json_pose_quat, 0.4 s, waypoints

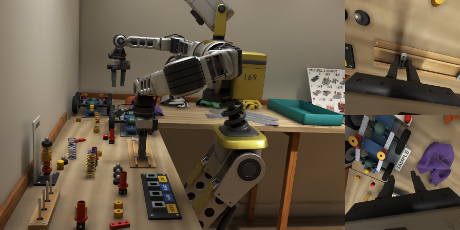R 430 -459 150, 0 0 -100, -68 -73 0, 44. L 294 213 23, 0 1 -100, 9 -100 -1, 21. Base. Camera 291 1311 384, -8 -98 -21, -100 6 7
{"right": {"position": [0.430, -0.459, 0.150], "rotation": [0.002, -0.931, 0.366, 0.000], "gripper": 0.044}, "left": {"position": [0.294, 0.213, 0.023], "rotation": [0.004, -0.999, -0.043, 0.001], "gripper": 0.021}, "base": [0.000, 0.000, 0.000]}

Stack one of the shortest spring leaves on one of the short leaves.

{"right": {"position": [0.430, -0.459, 0.151]}, "left": {"position": [0.294, 0.213, 0.024], "gripper": 0.000}}
